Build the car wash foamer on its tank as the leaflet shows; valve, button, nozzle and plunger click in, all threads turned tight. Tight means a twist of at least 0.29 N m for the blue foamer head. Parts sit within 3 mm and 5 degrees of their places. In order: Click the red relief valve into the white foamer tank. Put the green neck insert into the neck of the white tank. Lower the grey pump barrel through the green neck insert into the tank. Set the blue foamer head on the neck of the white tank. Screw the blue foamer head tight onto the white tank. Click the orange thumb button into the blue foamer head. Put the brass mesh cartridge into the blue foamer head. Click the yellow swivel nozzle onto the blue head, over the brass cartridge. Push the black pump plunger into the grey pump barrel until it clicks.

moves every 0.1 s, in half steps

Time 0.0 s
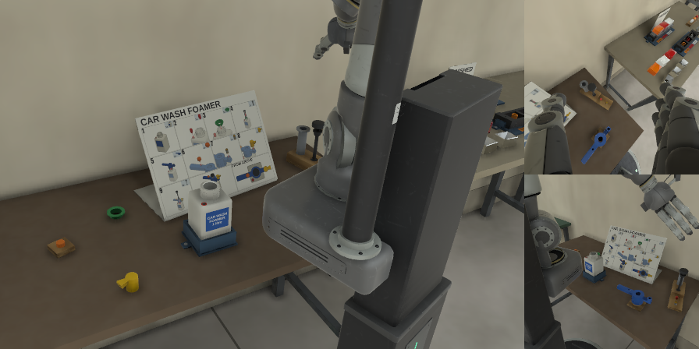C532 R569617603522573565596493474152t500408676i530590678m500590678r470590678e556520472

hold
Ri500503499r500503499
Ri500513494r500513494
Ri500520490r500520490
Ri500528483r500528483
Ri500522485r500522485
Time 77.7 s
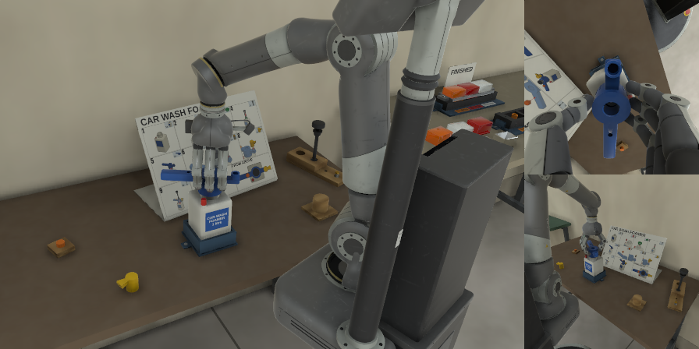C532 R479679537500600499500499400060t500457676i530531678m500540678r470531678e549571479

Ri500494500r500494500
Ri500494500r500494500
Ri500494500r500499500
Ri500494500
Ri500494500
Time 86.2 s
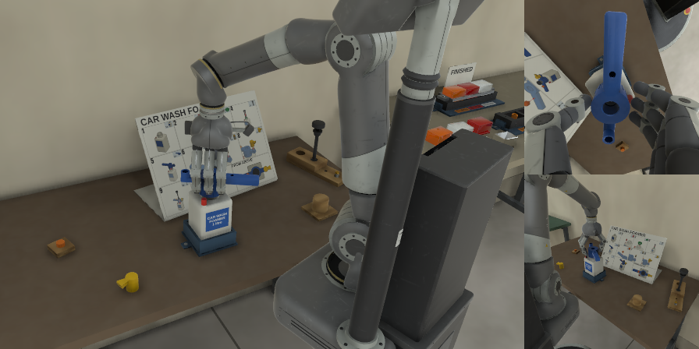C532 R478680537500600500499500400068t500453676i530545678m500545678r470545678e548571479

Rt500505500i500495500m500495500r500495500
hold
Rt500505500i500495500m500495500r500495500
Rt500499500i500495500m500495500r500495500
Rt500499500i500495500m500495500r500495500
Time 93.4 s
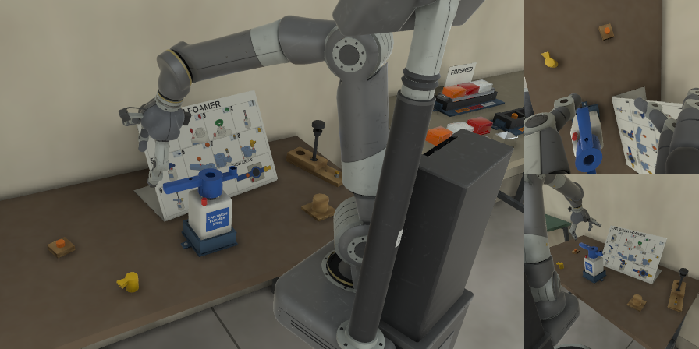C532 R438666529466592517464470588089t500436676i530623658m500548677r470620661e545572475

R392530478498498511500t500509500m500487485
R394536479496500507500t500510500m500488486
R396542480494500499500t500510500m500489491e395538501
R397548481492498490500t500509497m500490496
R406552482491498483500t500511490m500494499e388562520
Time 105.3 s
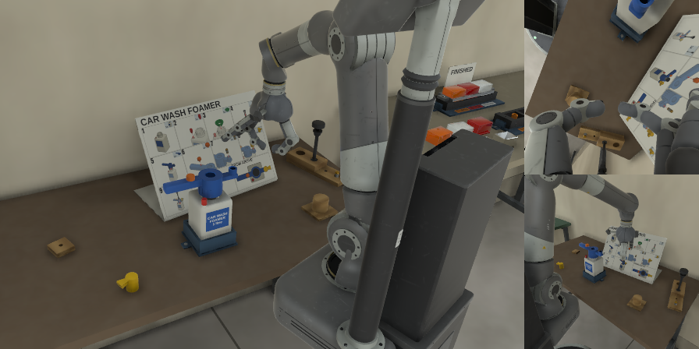C532 R516677573499600500412499548020t500477658i530625657m500520660r470619662e550572487

R585530573501464498500r500506495
R585530573501464498500
R585530573503464499500r500508493
R585532573503464499500r500503497e486522559
R584532570500464500500
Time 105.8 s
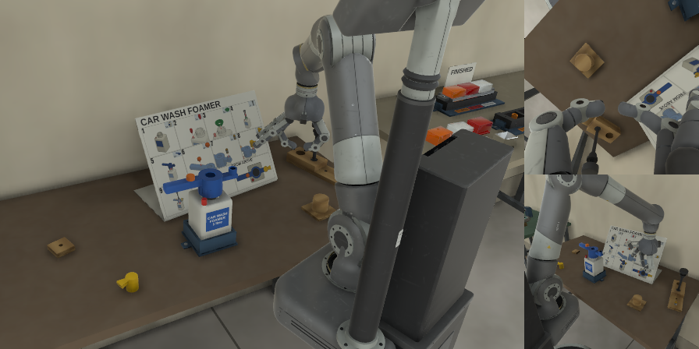C532 R542687595500600500401500512020t500477658i530625657m500520660r470624657e545577503

R581536571500466500500
R585538573503468499500
R584540570503470499500
R582544569503472499500
R582550569503474499500
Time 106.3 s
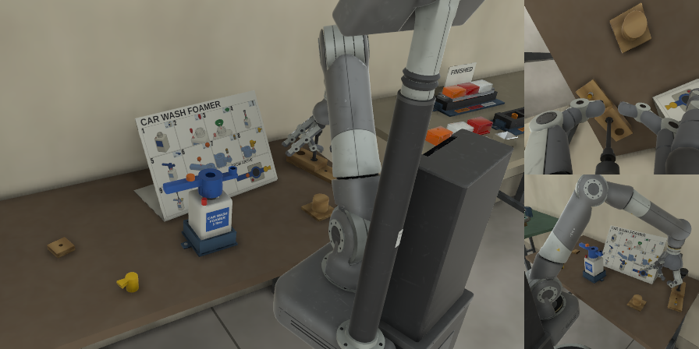C532 R565698615500600499402500482020t500477658i530625657m500520660r470624657e549588524

R575552565502480501500
R555550549502488501500
R534544529
R512526514
hold
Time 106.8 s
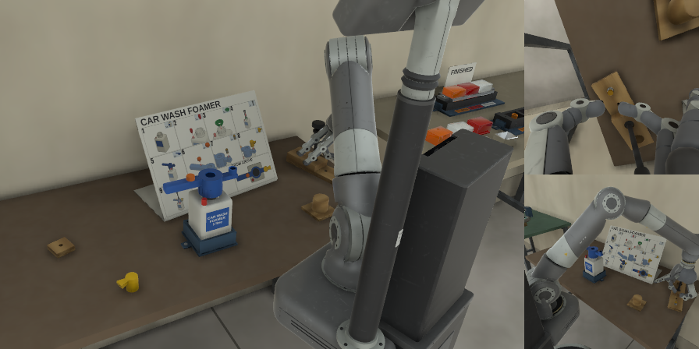C532 R576709624499600499403499475020t500477658i530625657m500520660r470624657e555598538

hold
hold
hold
hold
R500522500
R502544501
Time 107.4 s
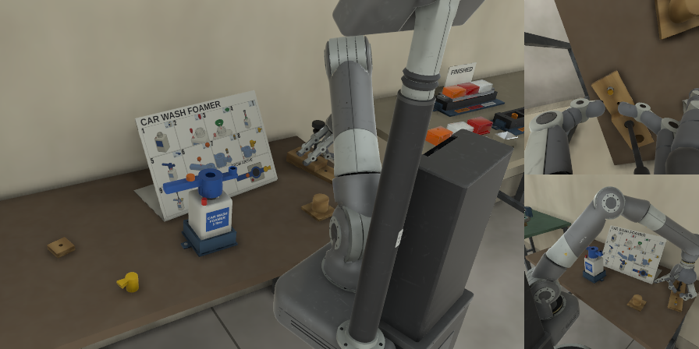C532 R576711624500600500403500475020t500477658i530625657m500520660r470624657e555598538

R503550502
R502542501e491518516
R500534500501500498500e490516513
R498530499
R500516500
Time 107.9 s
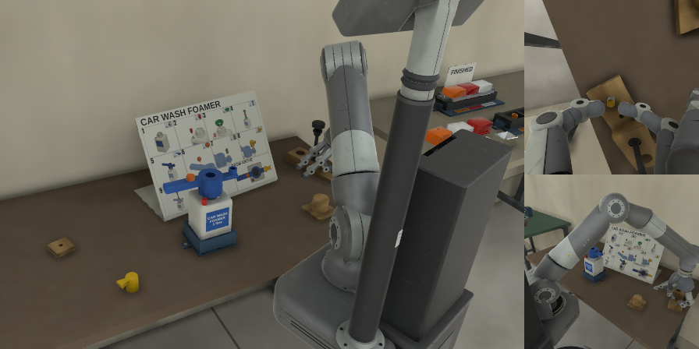C532 R576722624500600500403500475020t500477658i530625657m500520660r470624657e554603542

hold
hold
hold
R498500499t500505500m500495500
hold
Rm500495500
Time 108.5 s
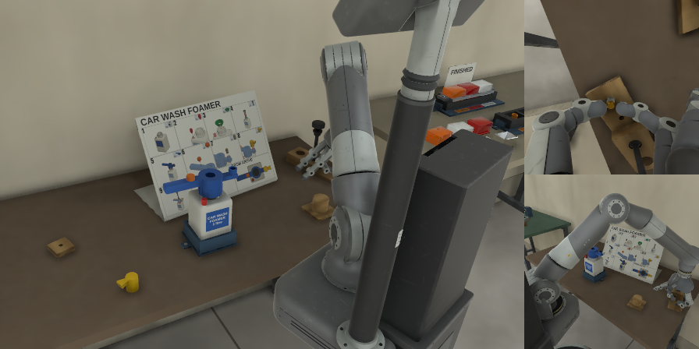C532 R576723624500600500403500475012t500481658i530625657m500516660r470624657e554603542

Rt500504500m500495500
Rm500495500
Rt500503500m500495500
Rt500501500m500499500
Rt500502498i500498501m500496497r500498501
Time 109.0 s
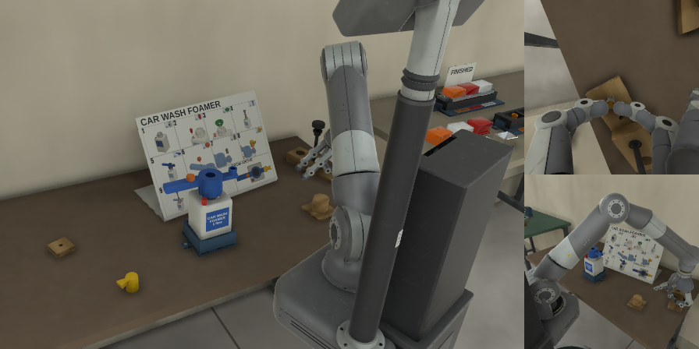C532 R576723624500600500403500475006t500483658i530624657m500513661r470624657e554603542

Rt500505497i500494505m500491495r500493506
Rt500507495i500493506m500488492r500493506
Ri500492506m500488493r500492506
Rt500508496i500492506m500487493r500492506
Ri500492506r500492506
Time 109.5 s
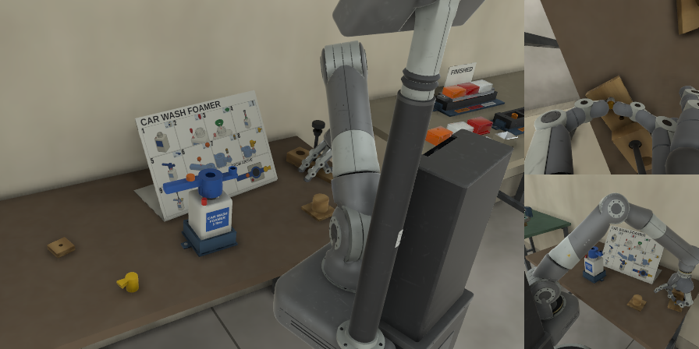C532 R576723624500600500403500475006t500483658i530614665m500513660r470614666e554603542

Ri500492505r500492505
Ri500492505r500492505
Rt500508495i500492505r500492505
Ri500492505r500492505
R498492499i500492504r500492504
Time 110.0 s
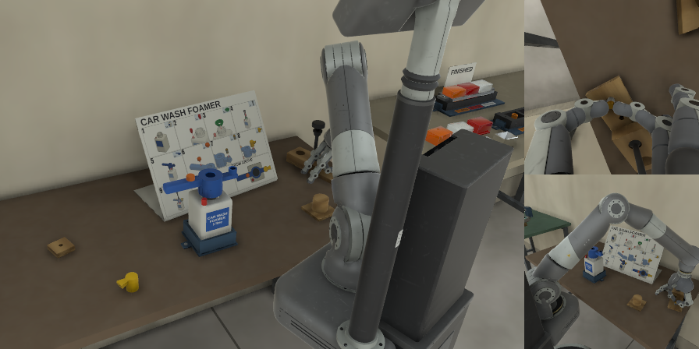C532 R576722624500600500403500475006t500483658i530602673m500512660r470602673e554603542

R498476496
R484460484503500499500i500496502r500496502
R461456461509502501500i500496502r500497501
R439454441518504501500
R431450432527506502500
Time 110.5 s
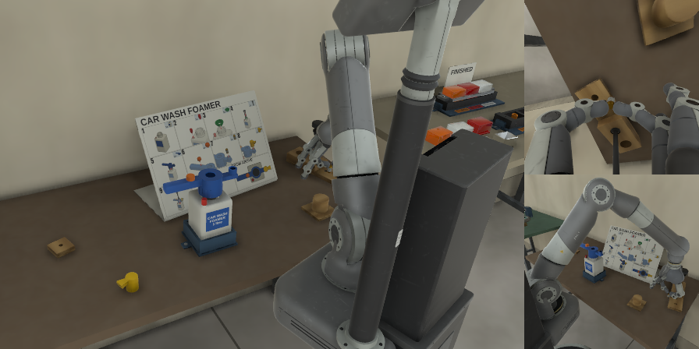C532 R566712615500599511403502477006t500483658i530595676m500512660r470595676e551592529

R430448429530508504500
R430450429531510507500
R430452429529510510500
R429452428523508511500
R429450428518508513500
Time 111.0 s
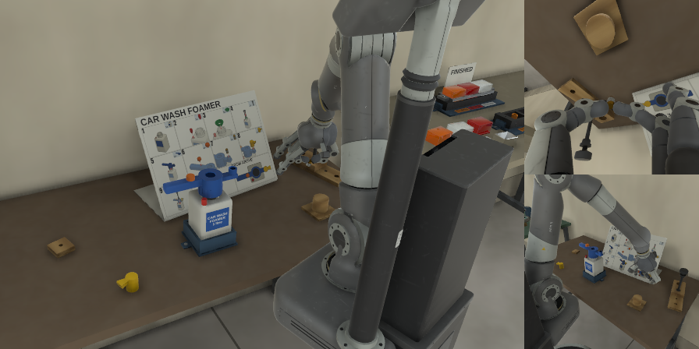C532 R546697596495593537401500486006t500483658i530595677m500512660r470595676e553574495

R426450429511510513500
R426450429502510513500
R426450429495508513500
R427450431488508512500
R427452431482510510500
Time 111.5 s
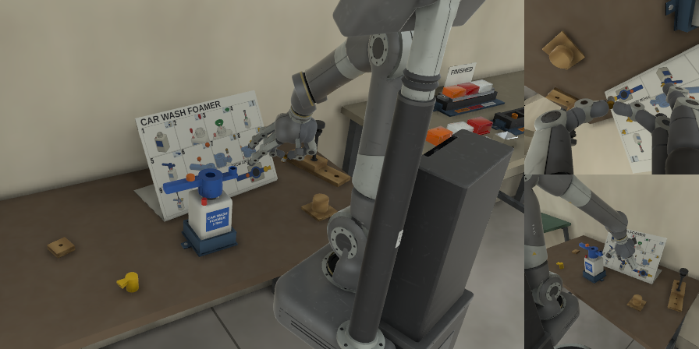C532 R526684576487592537401488495006t500483658i530595677m500512660r470595676e565570473

R425452435474510505500
R425454435468510500500
R422456436466508494500
R423458434466508491500
R423460434468508488500
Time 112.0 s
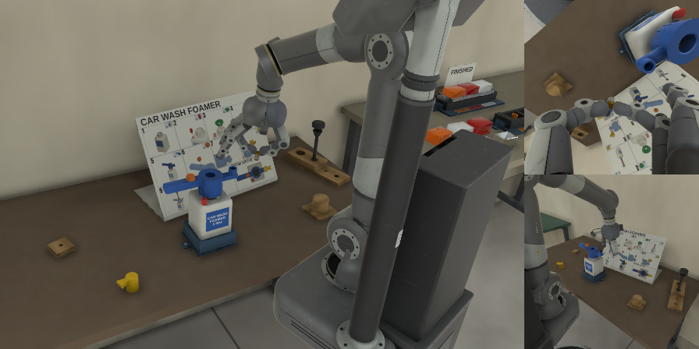C532 R506671557493599512401492507006t500483658i530595677m500512660r470595676e564570472

R420466435471508486500
R429480440477506489500
R446500454487502495500
R468508472
R488506488
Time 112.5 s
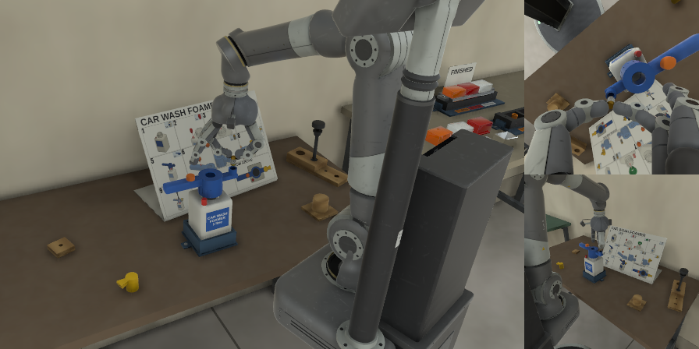C532 R491669545500600500401500511006t500483658i530595677m500512660r470595676e557570476

hold
hold
hold
R500506500
R503514499
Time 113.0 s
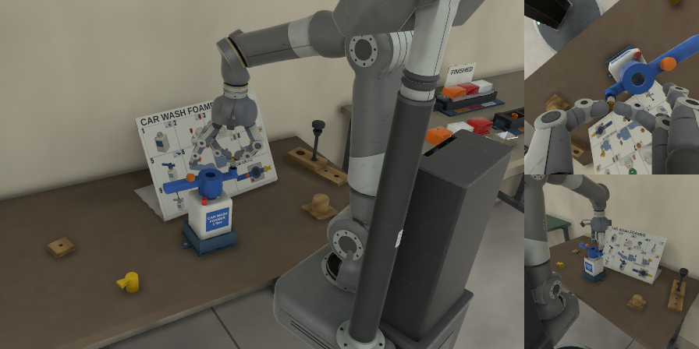C532 R492670545499600500401500511006t500483658i530595677m500512660r470595676e556570477

R503518499
R500516500
R500510500
hold
hold
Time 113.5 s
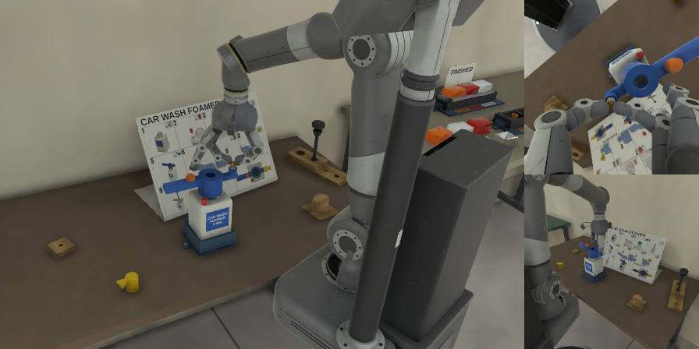C532 R492673545499600500401499511006t500483658i530595677m500512660r470595676e556570477

hold
R500506500
R500514500
hold
R500504500
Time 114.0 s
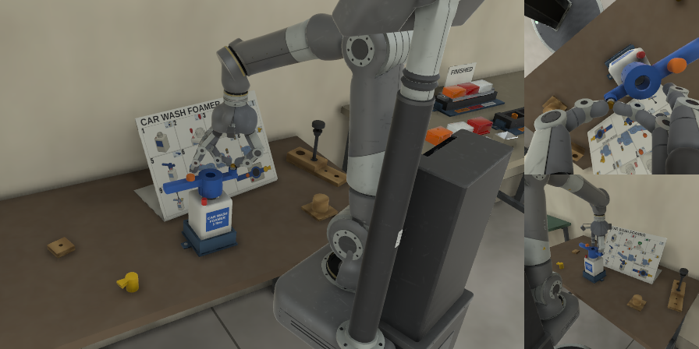C532 R492675545499600500401499511006t500483658i530595677m500512660r470595676e555571478

hold
hold
Rt500504498m500493497
R500500500t500500501m500499500
Rt500498500m500501500
Rt500497500m500503500
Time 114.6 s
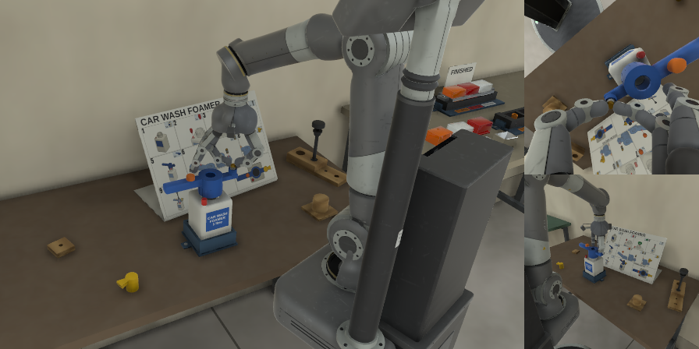C532 R492675545499600500401499511006t500483659i530595677m500512661r470595676e555571478

Rt500495500m500505500
Rt500495500i500512493m500508500r500512494
Ri500519490m500506500r500517491
Ri500520488r500517490
Ri500517488r500516489
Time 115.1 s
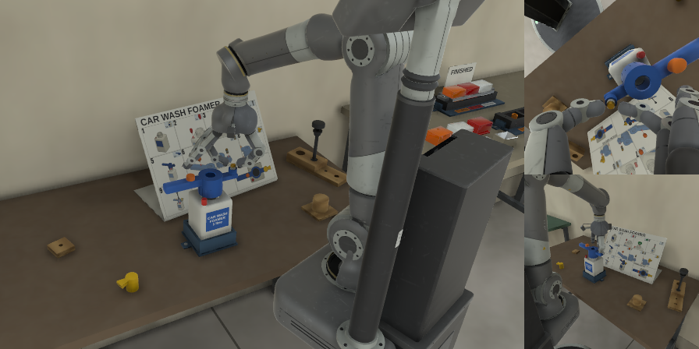C532 R492675545499600500401499511020t500477658i530614666m500520661r470611667e555571478

Ri500511491r500513490
Ri500512490r500510492
Ri500509492r500506495
R500498500i500504496
Ri500501499
